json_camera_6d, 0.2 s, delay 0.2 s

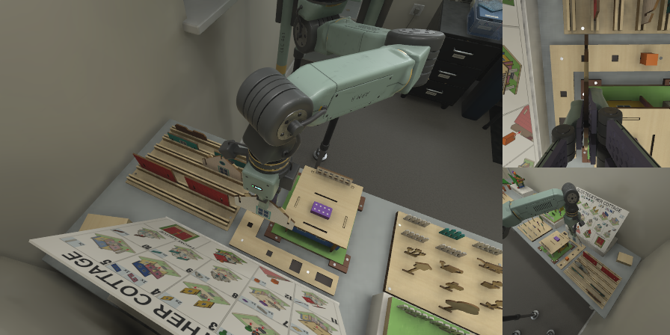R 28 65 495, 1 56 83, 44 -75 50, 3. Base. Camera 621, -1 -55 -83
{"arm": {"position": [0.028, 0.065, 0.495], "rotation": [-0.897, -0.365, 0.250, 0.443, -0.747, 0.496], "gripper": 0.003}, "base": [0.000, 0.000, 0.000]}

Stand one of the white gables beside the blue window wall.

{"arm": {"position": [0.123, 0.074, 0.474], "rotation": [-0.897, -0.363, 0.253, 0.443, -0.749, 0.494], "gripper": 0.000}, "base": [0.000, 0.000, 0.000]}
